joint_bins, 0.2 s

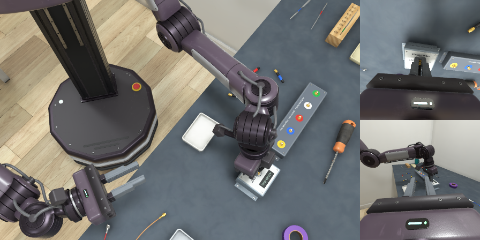R joints 69 6 -109 44 29 62 -98, 554 169 195, -25 97 0, 96 25 12, 24. L joints 26 20 21 72 -59 -85 75, 572 461 51, 20 18 -96, -68 74 -1, 7. Torso joints 753. Camera 736 221 869, -38 9 -92, 22 97 0

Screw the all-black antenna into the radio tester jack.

128 128 128 128 128 128 128 56 134 136 139 114 84 151 77 0 128
